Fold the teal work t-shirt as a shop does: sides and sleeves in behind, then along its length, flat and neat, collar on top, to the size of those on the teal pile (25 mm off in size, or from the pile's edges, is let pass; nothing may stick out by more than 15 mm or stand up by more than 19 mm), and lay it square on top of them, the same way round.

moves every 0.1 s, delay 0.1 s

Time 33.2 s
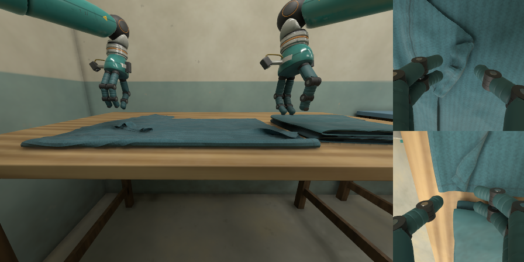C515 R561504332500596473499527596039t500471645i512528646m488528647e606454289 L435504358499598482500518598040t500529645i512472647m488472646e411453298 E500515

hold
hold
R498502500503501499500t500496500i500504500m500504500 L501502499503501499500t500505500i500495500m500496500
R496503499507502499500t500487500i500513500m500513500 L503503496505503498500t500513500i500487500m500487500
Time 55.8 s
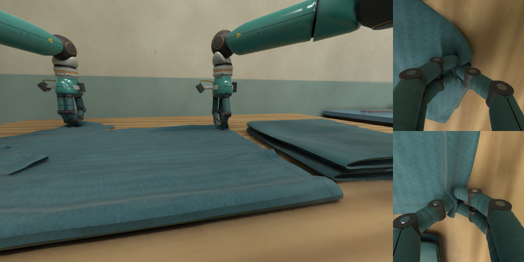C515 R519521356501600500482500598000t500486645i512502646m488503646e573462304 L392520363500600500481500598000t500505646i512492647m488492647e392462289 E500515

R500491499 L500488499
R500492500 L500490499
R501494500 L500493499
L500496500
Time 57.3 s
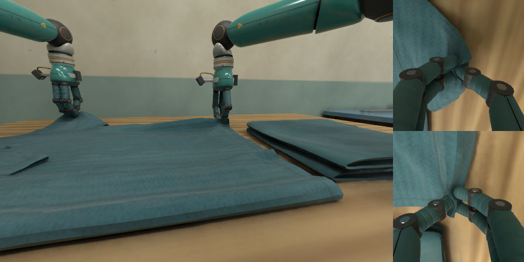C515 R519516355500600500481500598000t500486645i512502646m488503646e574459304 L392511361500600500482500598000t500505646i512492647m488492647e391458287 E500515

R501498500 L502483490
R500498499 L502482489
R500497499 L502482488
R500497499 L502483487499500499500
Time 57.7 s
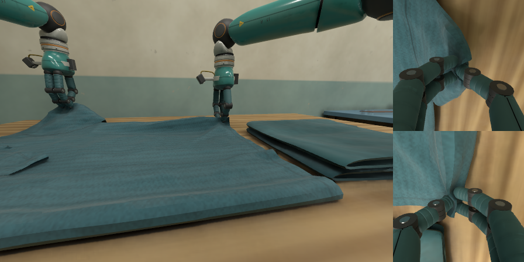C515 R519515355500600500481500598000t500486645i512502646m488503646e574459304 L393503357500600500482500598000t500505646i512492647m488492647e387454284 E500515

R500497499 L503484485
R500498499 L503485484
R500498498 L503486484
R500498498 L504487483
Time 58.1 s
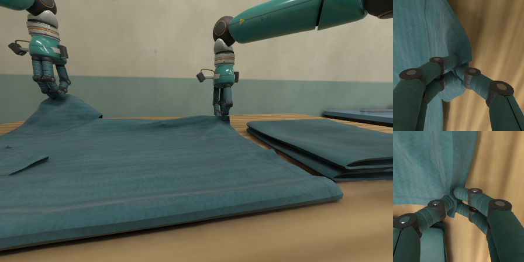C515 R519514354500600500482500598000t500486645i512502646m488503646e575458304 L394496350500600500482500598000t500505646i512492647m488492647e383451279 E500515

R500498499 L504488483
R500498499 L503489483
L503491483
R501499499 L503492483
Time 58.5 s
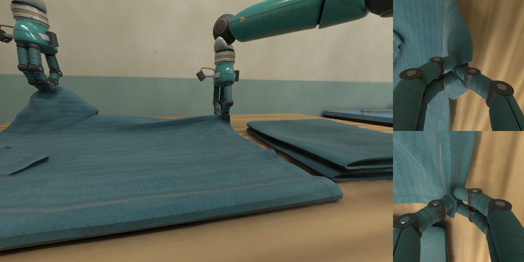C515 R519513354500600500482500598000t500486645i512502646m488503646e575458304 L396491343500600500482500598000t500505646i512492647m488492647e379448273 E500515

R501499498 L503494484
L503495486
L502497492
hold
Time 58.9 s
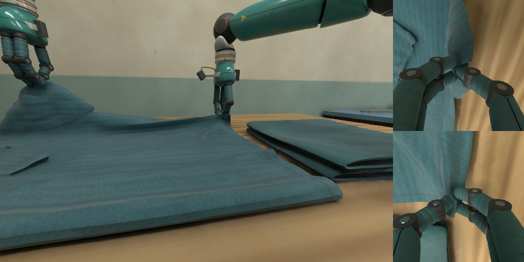C515 R519512353500600500482500598000t500486645i512502646m488503646e576457304 L397488337500600500482500598000t500505646i512492647m488492647e375447268 E500515

hold
hold
hold
B494499500
B480497500
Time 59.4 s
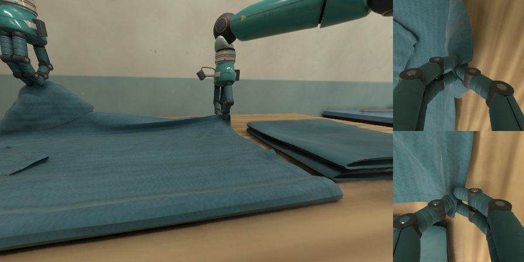C515 R519512353500600500482500598000t500486645i512502646m488503646e576457304 L397488336500600500482500598000t500505646i512492647m488492647e375447267 E500515

L500499497 B466494500
B459493499
B463493499
B476495500
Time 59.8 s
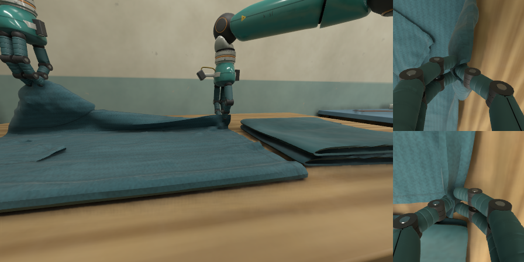C515 R519512353500600500482500598000t500486645i512502646m488503646e575458304 L397488336500600500482500598000t500505646i512492647m488492647e375447268 E500515

hold
hold
hold
hold
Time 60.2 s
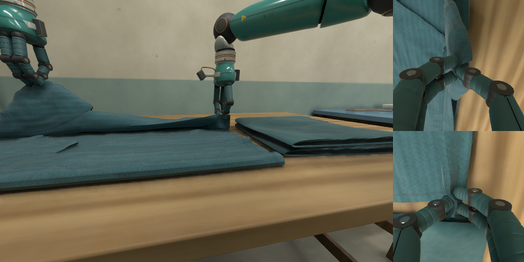C515 R519512353500600500482500598000t500486645i512502646m488503646e576458304 L397488336500600500482500598000t500505646i512492647m488492647e375447268 E500515

hold
hold
hold
hold
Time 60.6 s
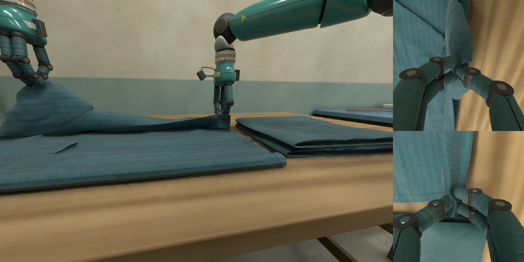C515 R519512353500600500482500598000t500486645i512502646m488503646e576457304 L397488336500600500482500598000t500505646i512492647m488492647e375447267 E500515

hold
hold
hold
L501501494
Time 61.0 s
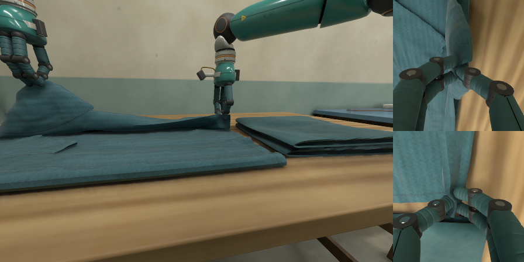C515 R519512353500600500482500598000t500486645i512502646m488503646e576457304 L397488336500600500482500598000t500505646i512492647m488492647e375447267 E500515

R500501499 L502501488
L502502485
R500501499 L503503484
R500501499 L504503482
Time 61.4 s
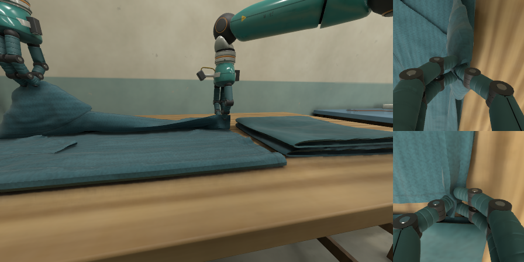C515 R519513353500600500481500598000t500486645i512502646m488503646e576458304 L398489332500600500482500598000t500505646i512492647m488492647e373447264 E500515

R501501498 L504504481500500499500
R501501498 L503505481
R500501499 L503506480
R500502499 L504507480
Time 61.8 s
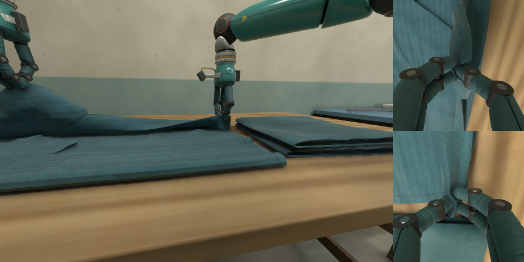C515 R519513352500600500481500598000t500486645i512502646m488503646e576458304 L399491324500600500482500598000t500505646i512492647m488492647e369446257 E500515

R500502499 L504508480
R501502499 L504509480
R500502498 L504510480
R500502498 L503511480
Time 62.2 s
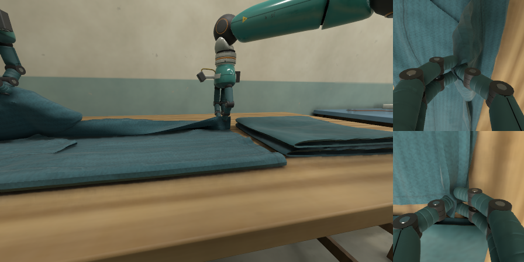C515 R520514352500600500482500598000t500486645i512502646m488503646e577458303 L401494315500600500482500598000t500505646i512492647m488492647e367446249 E500515

R500502499 L503512480
R500502499 L503513481
R500502499 L503514483
R501502499 L503514484
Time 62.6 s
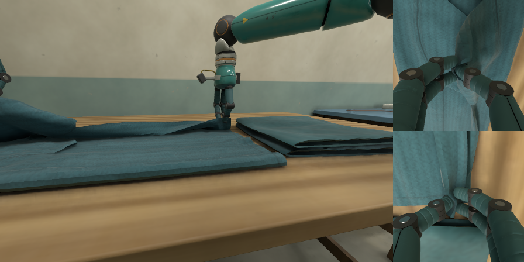C515 R519515351500600500482500598000t500486645i512502646m488503646e577458303 L402499306500600500482500598000t500505646i512492647m488492647e365445242 E500515

R500502499 L503514484
R500502499 L503514486500500499500
R500502498 L503514487
R500502499 L502514488
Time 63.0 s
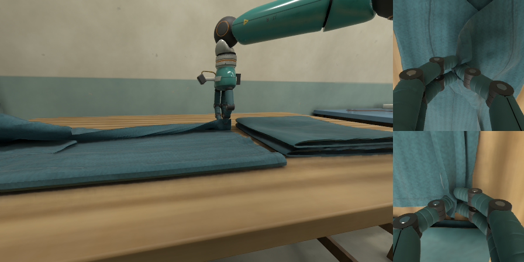C515 R520516351500600500482500598000t500486645i512502646m488503646e578459303 L404506300500600500482500598000t500505646i512492647m488492647e364444237 E500515

R500502499 L502513489
L502513491
R500501500 L501511492
R500501500 L501506495
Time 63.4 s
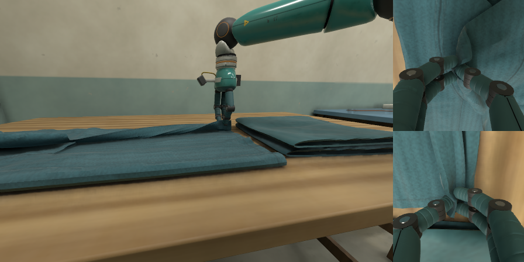C515 R520516350500600500481500598000t500486645i512502646m488503646e578459303 L405512295500600500482500598000t500505646i512492647m488492647e364444233 E500515

L500502498
hold
hold
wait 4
R500500503
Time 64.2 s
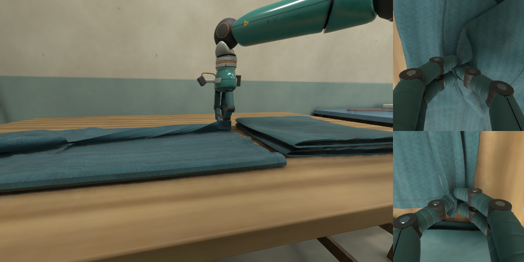C515 R520517350500600500482500598000t500486645i512502646m488503646e578459303 L405513293500600500482500598000t500505646i512492647m488492647e364444232 E500515

R499500505500500499500
R498499507
R499499509
R499499510
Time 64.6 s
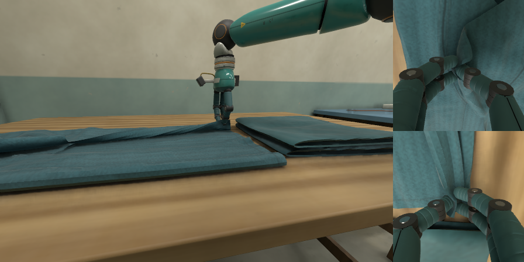C515 R519517353501600500482500598000t500486645i512502646m488503646e576459304 L405513293500600500482500598000t500505646i512492647m488492647e364444232 E500515

R498500510
R499500508
R499500506
hold
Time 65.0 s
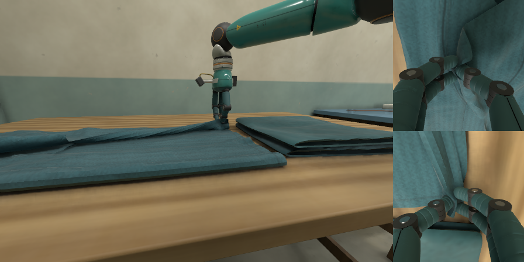C515 R519516356500600500481500598000t500486645i512502646m488503646e573460305 L405513293500600500482500598000t500505646i512492647m488492647e364444232 E500515

R500500501
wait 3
Li500512495
R500500501500500501500t500501499i500503500m500504500 Lt500499497i500500498m500499499
Rt500481501i500521502m500526502 Lt500523501i500478501m500477501
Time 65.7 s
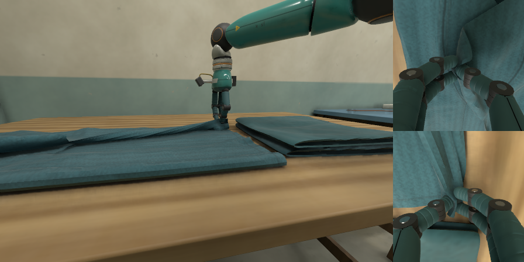C515 R518516357500600500481500598000t500486645i512502646m488503646e572460305 L405513293500600500482500598000t500505646i512492647m488492647e364444232 E500515

Rt500467500i500543500m500541501 Lt500536501i500466500m500465501
Rt500468501i500540500m500535501 Lt500539500m500470501
Rt500480499m500525498 Lt500526498i500477498m500477498
Ri500513498
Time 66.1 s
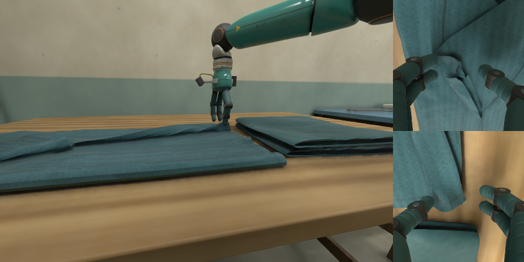C515 R518516357500600500481500598067t500456646i512540648m488539648e572460305 L405513293500600500482500598061t500540647i512462648m488462648e364444232 E500515

Ri500505499m500506499 Lm500493499
R500499499499499500500 L500499501499499500500t500502500
R499497498497499499500 L501499501497498500500i500499500
R498496498496499499500 L501498502496497500500
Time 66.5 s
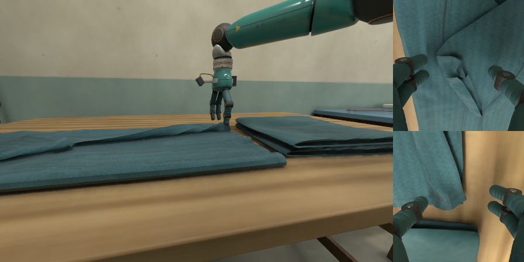C515 R519516357500600499481501598079t500451645i512547647m488547646e572460305 L405513294500600499481501598079t500549645i512453646m488452647e364444233 E500515

R498496497495498499500 L500498502495497500500
R499495497495498499500 L501497502495497499500
R499494497495498499500 L501497502494496499500
R498494497494498499500 L501497502494496499500
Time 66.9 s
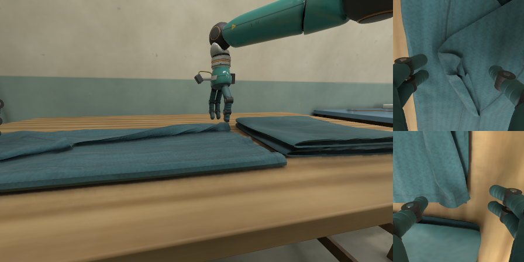C515 R518514356501600493479507597079t500451645i512547647m488547647e568459305 L405512294501600492477508597079t500549646i512452646m488452647e364445237 E500515

R498495497493498499500 L501497502494496500500
R498495497494498499500 L501497502494496500500
R498495497494498499500 L501497502494496500500
R498495497495498499500 L500497501495496500500
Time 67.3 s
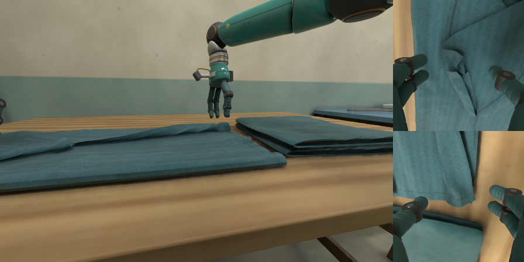C515 R517512354503598482476518595079t500451645i512547647m488547647e562459306 L406511295503598482470518594079t500549646i512452646m488452647e364446242 E500515

R499495497495499500500 L500498501495497500500
R499496497496499500500 L501498501496497500500
R499497498497499499500 L501499502497498500500
L500499501498499500500
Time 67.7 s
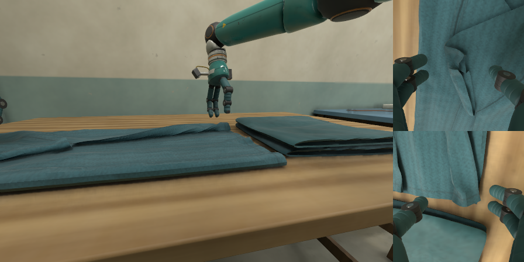C515 R517510353504597476474524593079t500451645i512547647m488547647e558458306 L406509295504597476466524591079t500549646i512452646m488452647e365447245 E500515

R500500500499500500500
R501500500
hold
R500501500 L500501499
R500504499 L500504498
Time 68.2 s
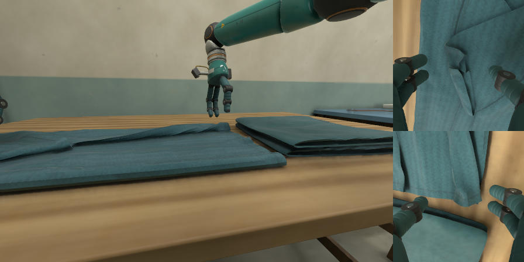C515 R517509352504597475474526593079t500451645i512547647m488547647e556458306 L406509295504597475465525590079t500549646i512452646m488452647e365448246 E500515

R499507497 L501508498500500499500
R500508496 L502509497
R500507495 L502509496
R500505494 L503507496
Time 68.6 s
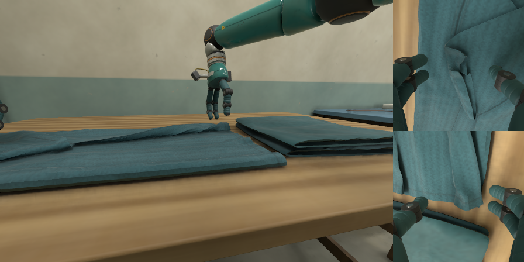C515 R516512351505597475474526593079t500451645i512547647m488547647e558460306 L407512294505597474466526590079t500549646i512452646m488452647e365448246 E500515

R501503493 L503506495
R502502492 L504505494
R502501491 L505503494
R502501490 L505502493
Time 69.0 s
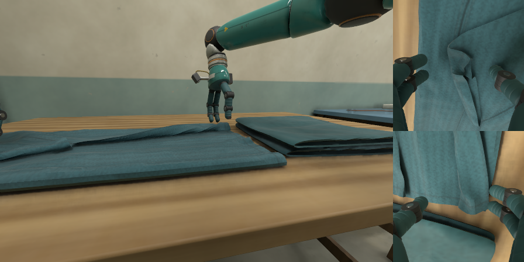C515 R517513349505597475474526593079t500451645i512547647m488547647e562460306 L408515293505597475465526590079t500549646i512452646m488452647e365448245 E500515

R502501490 L506502492
R502502490 L507502491
R502503490 L507501492
R502503491 L506500492
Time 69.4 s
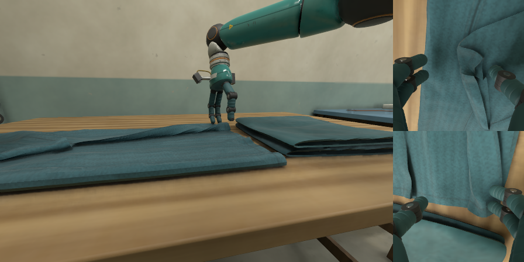C515 R518514344505597475474526593079t500451645i512547647m488547647e567461305 L411516289505597475465525590079t500549646i512452646m488452647e365448244 E500515

R502503491 L505500491
R503503490 L505500490
R503503490 L506500490
R502502490 L506500490
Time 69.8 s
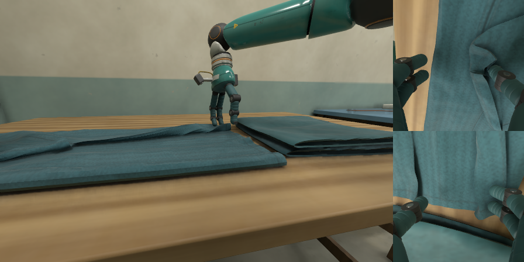C515 R519515340505597475474526593079t500451645i512547647m488547647e572461305 L413516285505597475465525590079t500549646i512452646m488452647e364447242 E500515

R502501490 L506500490
R503501489 L505500491
R503501489 L505500491
R502500489 L506500490
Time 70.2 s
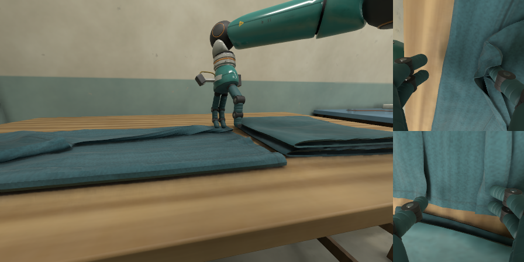C515 R520516335505597475474526593079t500451645i512547647m488547647e576462304 L416516281505597475465525590079t500549646i512452646m488452647e364446240 E500515

R502500489 L506500490
R503500489 L506500490
R503500489 L506500491
R503500489 L506499491
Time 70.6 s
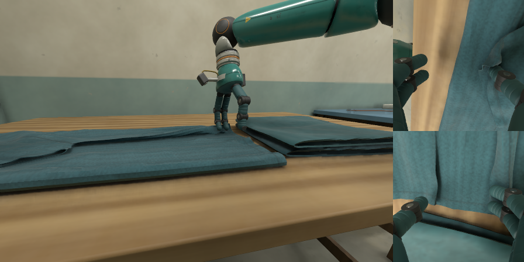C515 R521516331505597475474526593079t500451645i512547647m488547647e580462303 L418516277505597475465525590079t500549646i512452646m488452647e364446239 E500515

R503500490 L506499491
R502500491 L506498491
R502500491e505495498 L505498491
R502500492e505496498 L505498492
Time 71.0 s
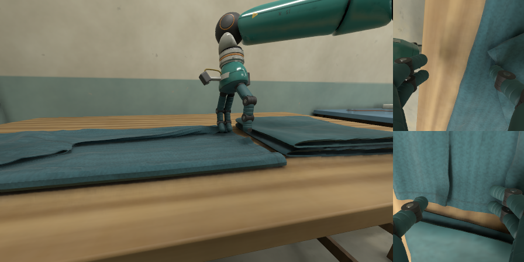C515 R522516326505597475474526593079t500451645i512547647m488547647e583462302 L420516273505597475465525590079t500549646i512452646m488452647e364445238 E500515

R501499493 L505498493
R502498494 L504497494
R502495495 L503495495
R501493495 L503494495
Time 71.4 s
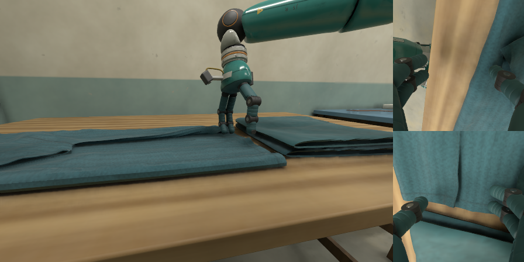C515 R523516323505597474474526593079t500451645i512547647m488547647e586461301 L423515269505597475465525590079t500549646i512452646m488452647e364445237 E500515

R501492495 L503493495
R501492495 L503492496
R501493496 L503493496e502493496
R501495498 L502496497e503492497
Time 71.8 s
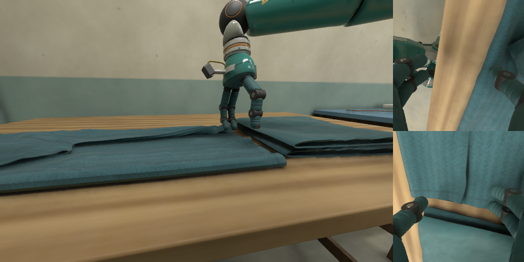C515 R524513321505597474474526593079t500451645i512547647m488547647e587459300 L424512267505597475465525590079t500549646i512452646m488452647e364444236 E500515

Le502494498
hold
L500499501
R499500500
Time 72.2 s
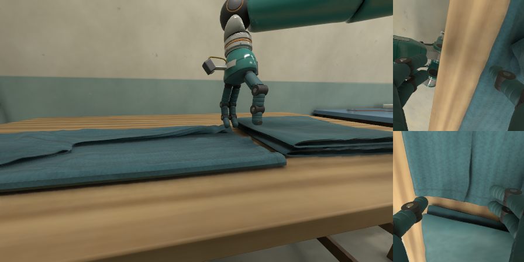C515 R524511320505597474474526593079t500451645i512547647m488547647e587458300 L425511266504597475465525590079t500549646i512452646m488452647e365442235 E500515

R497497502501500500500 L498494503501500499500
R494494504 L497487507502501499500
R492491506501500500500 L495481510502502500500
R491491507501499500500 L494479512503502500500
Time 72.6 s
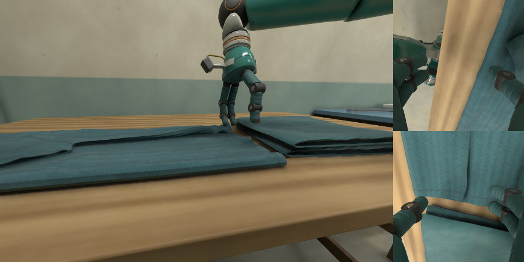C515 R523510321505597475474525593079t500451645i512547647m488547647e586458301 L424508267505597476466525591079t500549646i512452646m488452647e365440233 E500515

R490490508502500500500 L494477515504502500500
R489489509 L493475516504502500500
R489489510502500500500 L492474518504503500500
R489490511 L492474521504503501500
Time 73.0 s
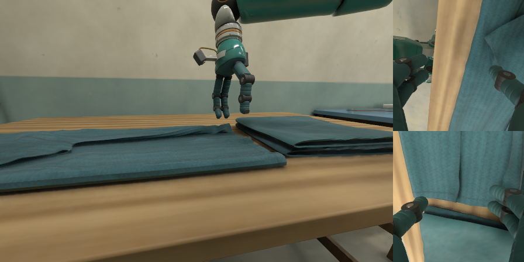C515 R519506324505597477474523594079t500451645i512547647m488547647e581456302 L422499273505598480469520593079t500549646i512452646m488452647e365440233 E500515

R488490512502500501500 L492475522504503501500
R488491512 L491476523505503501500
R489491512502500500500 L491476524505503501500
R490492513 L492478525505504501500
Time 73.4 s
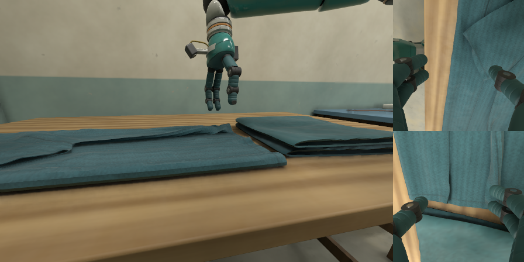C515 R513501329504598479473521594079t500451645i512547647m488547647e575454303 L417486283503599488473513596079t500549646i512452646m488452647e365443238 E500515

R490494513501500500500 L492481525505503501500
R491495512502500500500 L493483524504503501500e503507519
R492495510 L493485522504503501500
R493496509 L494486520504502501500
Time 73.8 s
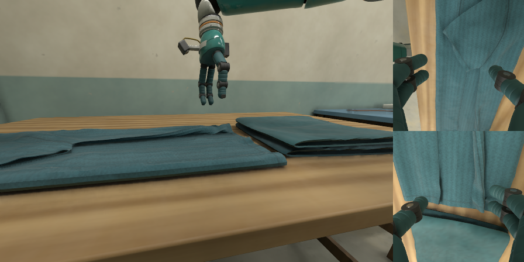C515 R509498335504598482473519595079t500451645i512547647m488547647e568452304 L414477294502600494478506597079t500549646i512452646m488452647e366446247 E500515

R494498509501500501500 L495489518503502501500
R495498508 L496491516503502501500
R497499505 L497495509e502498504
hold
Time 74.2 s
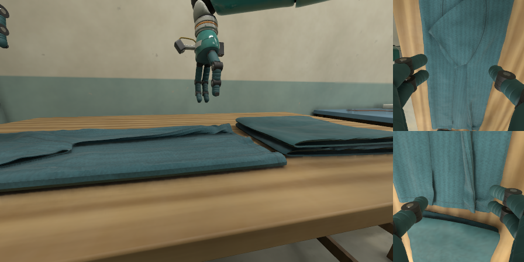C515 R506497339503598483473518595079t500451645i512547647m488547647e564451305 L411472302501600499481501598079t500549646i512452646m488452647e368448254 E500515

L500500500
hold
R499500500
R490500497
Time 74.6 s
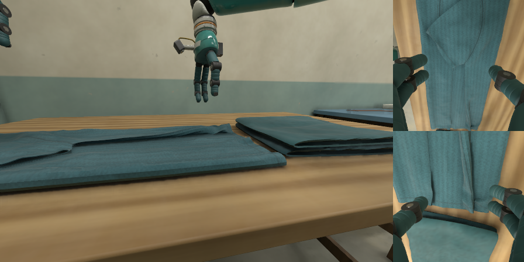C515 R506497339503598483473517595079t500451645i512547647m488547647e563451305 L411472303500600500481500598079t500549646i512452646m488452647e368448254 E500515

R480500495499501499500
R476502494498502499500
R477503493497502499500
R479504492
